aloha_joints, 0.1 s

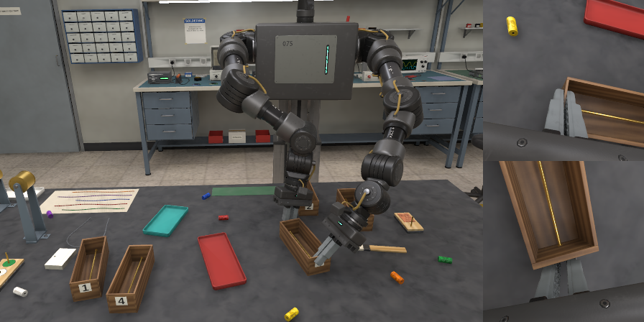R joints 79 -3 -121 79 -65 -18 -28, 510 -55 24, 21 -14 -97, 37 -91 21, 11. L joints 70 5 -112 38 -20 23 -109, 699 18 46, 26 -62 -74, -93 -38 0, 3. Torso joints 830. Base. Camera 1492 -102 635, -92 -9 -37, -9 100 -2
[1.219, 0.088, -1.955, 0.666, -0.347, 0.403, -1.907, 0.02, 1.374, -0.054, -2.112, 1.381, -1.138, -0.321, -0.483, 0.10, 0.830, 0.000, 0.000, 0.000]

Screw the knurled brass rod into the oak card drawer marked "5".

[1.222, 0.086, -1.960, 0.659, -0.349, 0.415, -1.912, 0.00, 1.319, 0.266, -1.988, 1.459, -0.770, -0.092, -0.777, 0.00, 0.830, 0.000, 0.000, 0.000]
